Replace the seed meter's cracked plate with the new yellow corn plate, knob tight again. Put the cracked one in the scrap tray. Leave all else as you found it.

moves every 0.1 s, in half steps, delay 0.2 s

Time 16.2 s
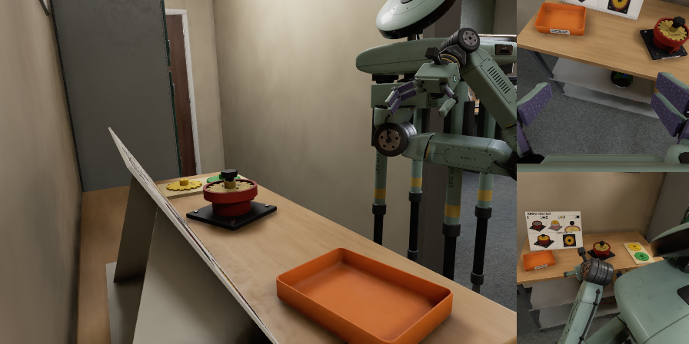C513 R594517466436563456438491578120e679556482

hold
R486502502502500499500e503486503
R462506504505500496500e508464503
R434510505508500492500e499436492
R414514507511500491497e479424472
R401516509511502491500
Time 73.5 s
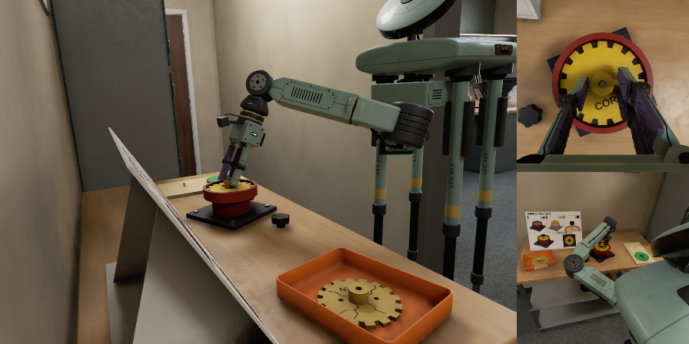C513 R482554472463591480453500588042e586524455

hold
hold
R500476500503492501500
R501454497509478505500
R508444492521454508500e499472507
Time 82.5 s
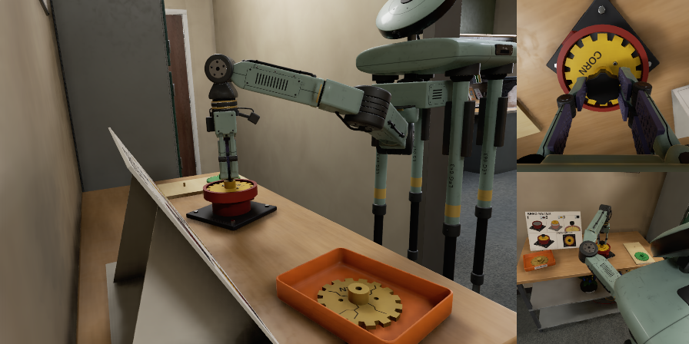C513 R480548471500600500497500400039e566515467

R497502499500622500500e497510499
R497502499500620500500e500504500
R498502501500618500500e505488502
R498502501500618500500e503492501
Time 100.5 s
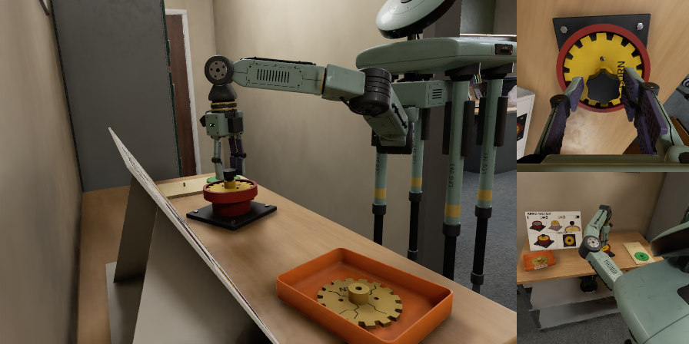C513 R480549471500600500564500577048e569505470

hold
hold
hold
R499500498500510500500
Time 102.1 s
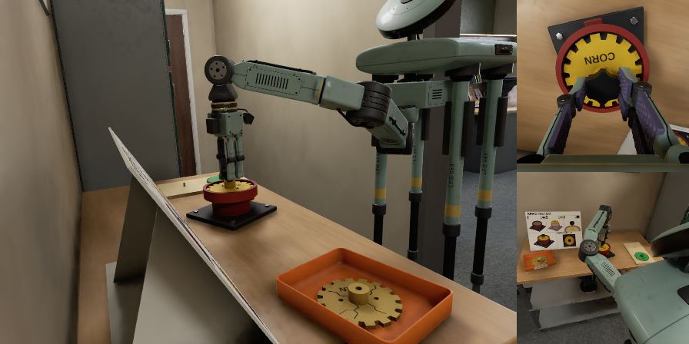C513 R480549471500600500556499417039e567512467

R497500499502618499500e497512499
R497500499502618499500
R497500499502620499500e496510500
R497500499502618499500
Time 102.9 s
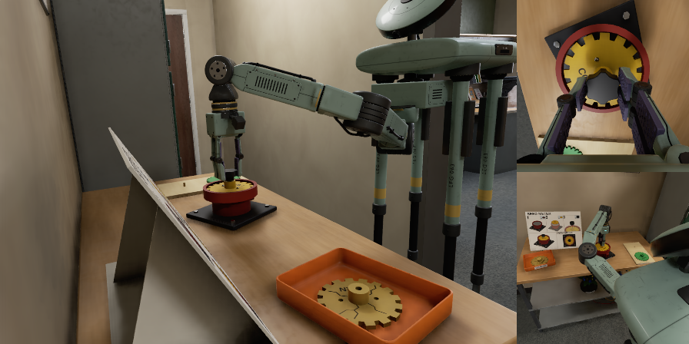C513 R480549471500600499409500458039e566518466

R497500499500620500500e496508500
R497500499500618500500
R499500498500620500500e496506500
R499500498500610500500
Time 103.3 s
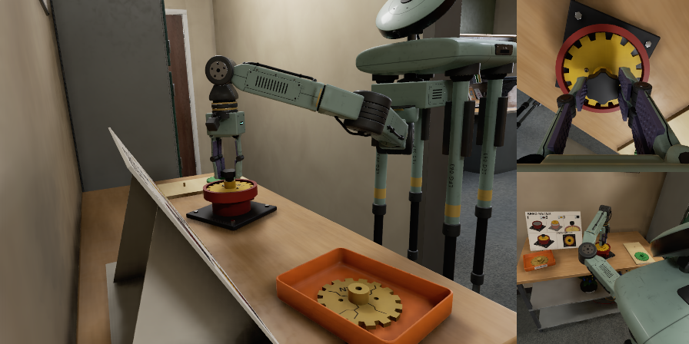C513 R480549471500600500410500543039e566517466

R499500498500572500500
hold
hold
hold
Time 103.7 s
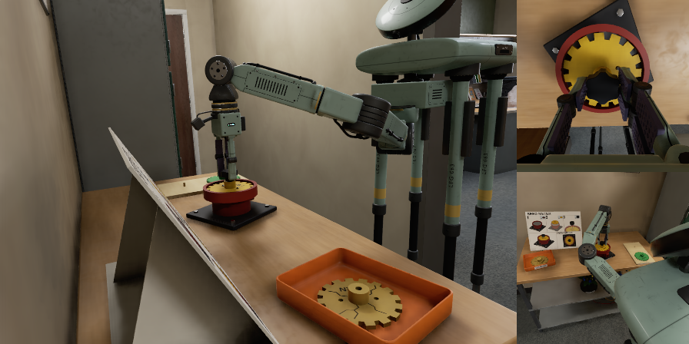C513 R480549471500600500462500593039e565519466

R499500498500500500514
hold
hold
hold
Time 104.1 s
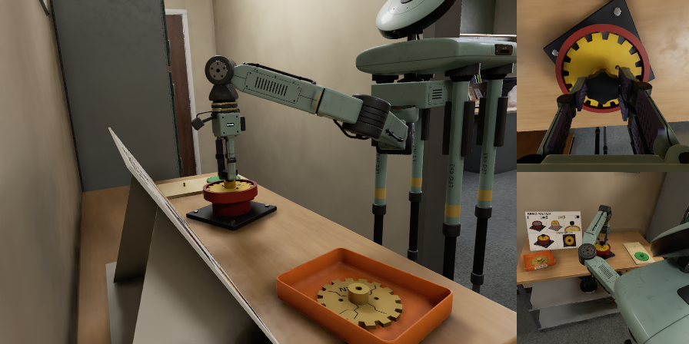C513 R480549471500600500464500593041e565519466

hold
hold
R500500500500474500500e506476504
R500500500500428500500e507466506
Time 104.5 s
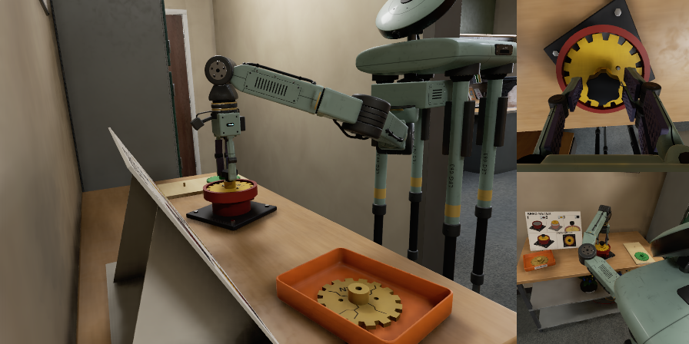C513 R480549471500600500464500593054e565519466

R500498500500394500500
R500500500500384500500e502484504
R500500500500382500500
R500500500500384500500e504482505
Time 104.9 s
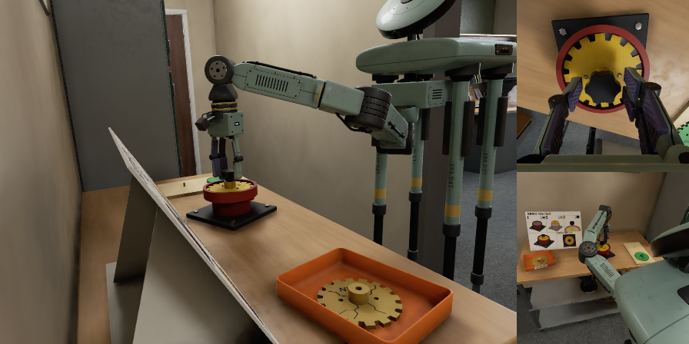C513 R480549471500600500420500560054e566515467

R501500502500380500500
R500500500500382500500
R500500500500382500500
R500500500500382500500e502490504
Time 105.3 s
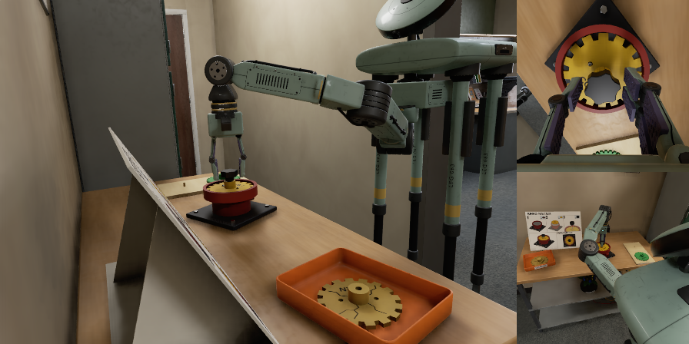C513 R480549471500600500403500477054e567512467

R499500503500382500500
R500498500500382500500e505482507
R500500500500382500500
R500500500500382500500e505480507
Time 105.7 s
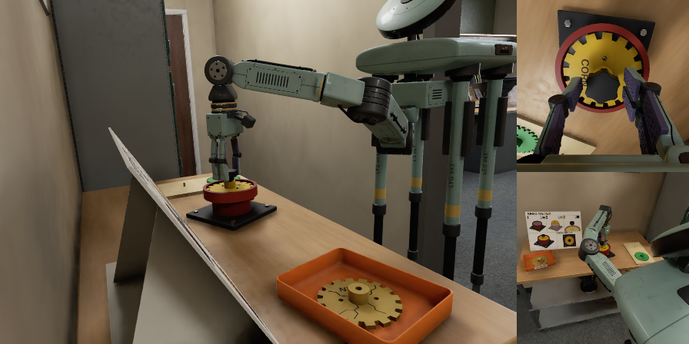C513 R480549471500600500455500411053e568510468

R500500500501380502500
R500498500500382500500
R500500500500382500500
R500500500500382500500e499506498
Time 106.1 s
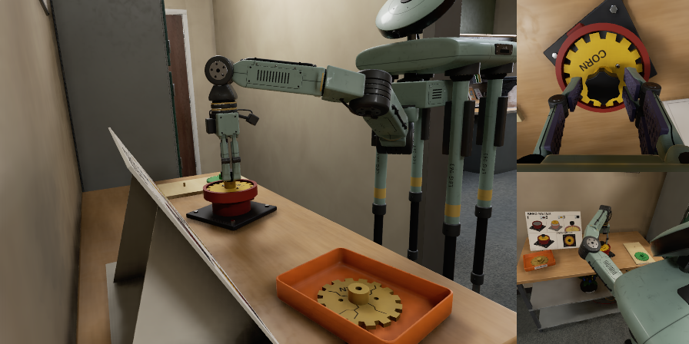C513 R480549471500600500539500408053e569506469

R500500500500382500500
R499500498500380500500
R500500500500382500500e502500499
R500500500500382500500
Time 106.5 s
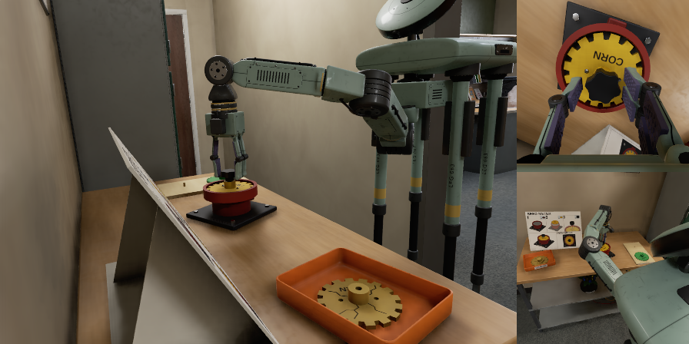C513 R480549471500600500596500471053e568506469

R500502500500382500500
R500500500500380500500e502502499
R500500500500408500460
R500500500500454500460
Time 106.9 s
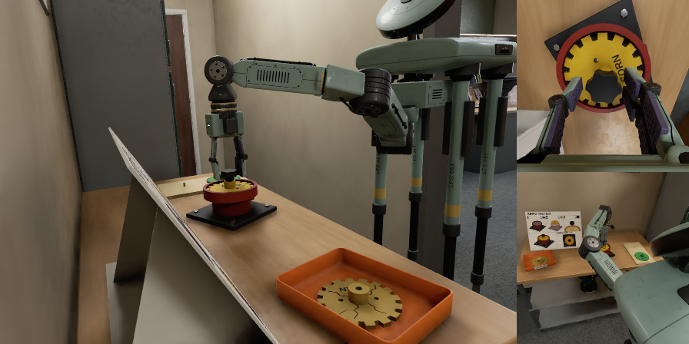C513 R480549471500600500584500555053e569505470

R500500500500488500460
R500500500500500500460
R499500498500502500460
hold
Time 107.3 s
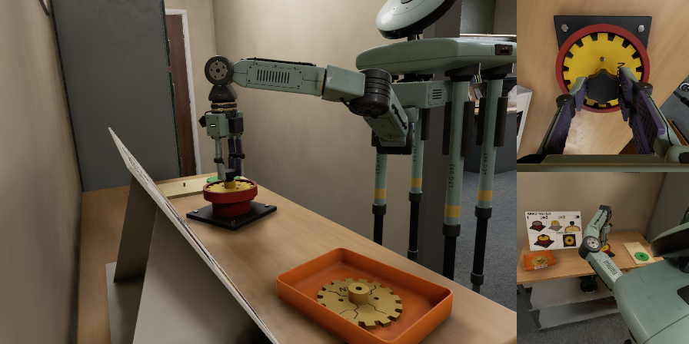C513 R480549471500600500563500578040e569506470

hold
hold
R499500498500526500500
R499500498500572500500
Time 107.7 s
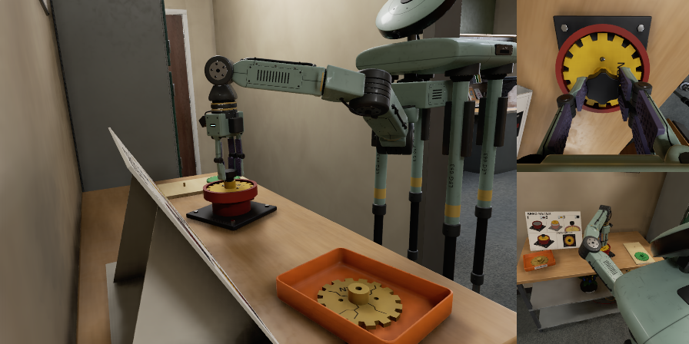C513 R480549471500600500563499578039e569506470

R499500498501608502500e495514493
R499500498501618502500
R499500498501618502500e499514494
R499500498501618502500
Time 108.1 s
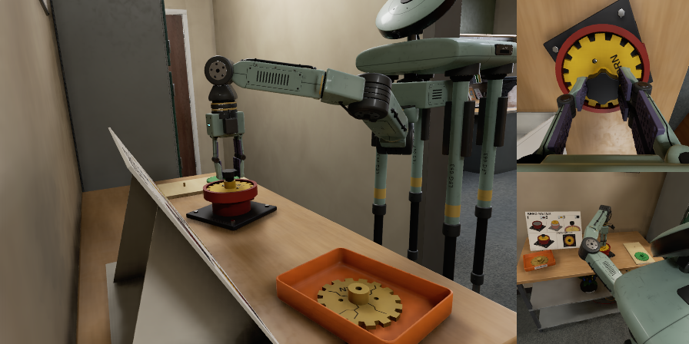C513 R480549471501600500595499532039e568508469

R499500498501620502500
R497500499501620502500e496516495
R497500499501620502500
R497500499501622502500e498510496
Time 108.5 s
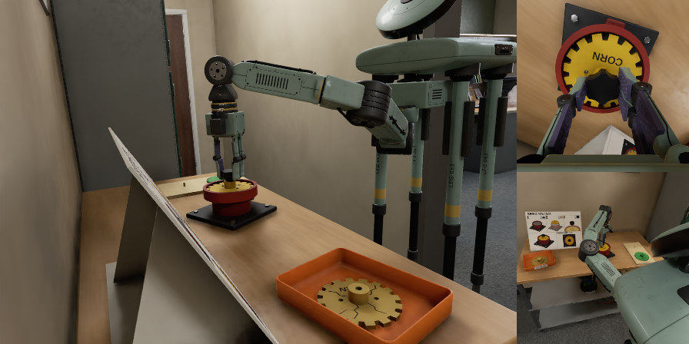C513 R480549471501600500586499449039e567512467

R497500499501620502500
R497500499500620500500
R497500499500622500500e497514497
R497500499500622500500
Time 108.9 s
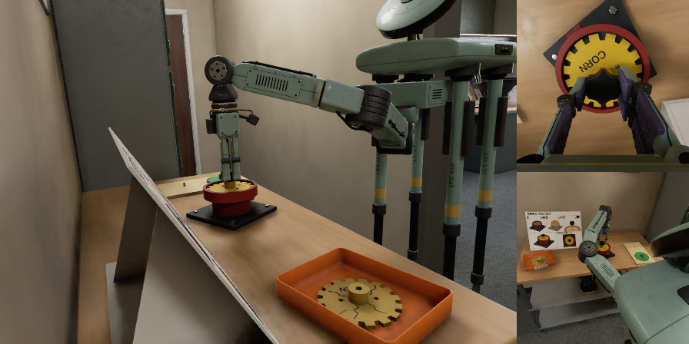C513 R480549471500600499517499401039e567514467

R497500499500618500500e497510499
R497500499500620500500
R497500499500622500500e498504501
R497500499500622500500e503488503
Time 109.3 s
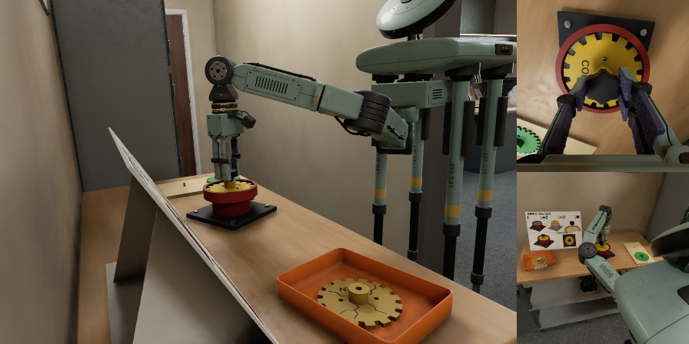C513 R480550471500600499436500423039e566517466

R497500499500622500500e503488503
R498500501500624500500
R498500501500612500500e497508499
R498500501500596500500
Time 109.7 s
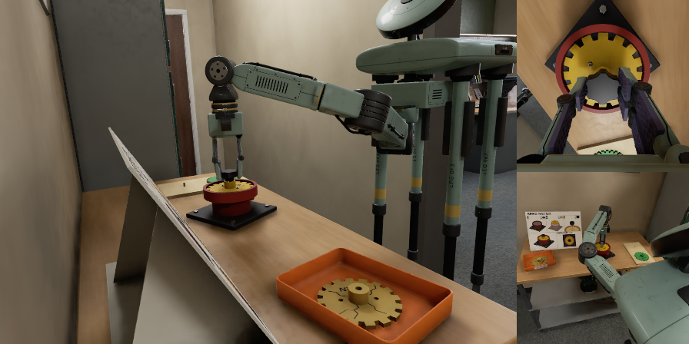C513 R480550471500600500400500500039e566516466

R500500500500576500500
R500500500500560500500e498498501
R500500500500540500500
R498500501500522500500e501490502
